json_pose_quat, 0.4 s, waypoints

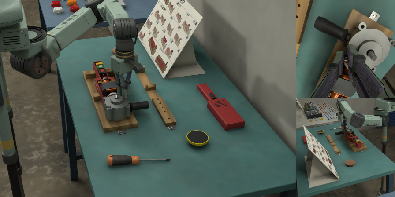R 529 -174 102, 0 0 -100, -90 -44 0, 8. Base. Camera 178 -1494 974, 26 79 -55, 95 -30 3
{"arm": {"position": [0.529, -0.174, 0.102], "rotation": [0.001, 0.847, -0.531, 0.000], "gripper": 0.008}, "base": [0.000, 0.000, 0.000]}

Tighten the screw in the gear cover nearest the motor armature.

{"arm": {"position": [0.532, -0.170, 0.103], "rotation": [0.000, 0.989, -0.151, 0.000], "gripper": 0.023}}
